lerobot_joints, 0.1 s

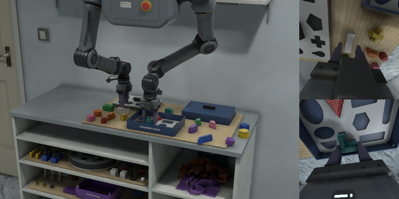R joints 41 2 -122 84 -51 -46 -10, 126 10 64, 0 0 -100, 0 -100 0, 49. L joints -20 5 -3 94 -12 -73 -74, 286 238 72, 0 0 -100, -100 0 0, 44. Torso joints 750. Base. Camera -1766 -760 928, 87 36 -34, 38 -92 1
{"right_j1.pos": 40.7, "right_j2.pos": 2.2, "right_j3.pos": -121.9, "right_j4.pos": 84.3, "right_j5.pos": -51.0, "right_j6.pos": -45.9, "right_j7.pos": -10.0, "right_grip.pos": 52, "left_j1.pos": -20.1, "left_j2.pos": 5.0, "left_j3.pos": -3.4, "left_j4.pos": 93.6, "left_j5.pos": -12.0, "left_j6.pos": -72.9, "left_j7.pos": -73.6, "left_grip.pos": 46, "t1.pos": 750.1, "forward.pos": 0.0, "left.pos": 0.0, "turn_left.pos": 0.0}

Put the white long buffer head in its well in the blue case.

{"right_j1.pos": 40.2, "right_j2.pos": 2.0, "right_j3.pos": -122.5, "right_j4.pos": 83.0, "right_j5.pos": -49.3, "right_j6.pos": -45.5, "right_j7.pos": -11.2, "right_grip.pos": 41, "left_j1.pos": -20.1, "left_j2.pos": 5.0, "left_j3.pos": -3.3, "left_j4.pos": 93.6, "left_j5.pos": -12.0, "left_j6.pos": -72.9, "left_j7.pos": -73.6, "left_grip.pos": 46, "t1.pos": 750.1, "forward.pos": 0.0, "left.pos": 0.0, "turn_left.pos": 0.0}
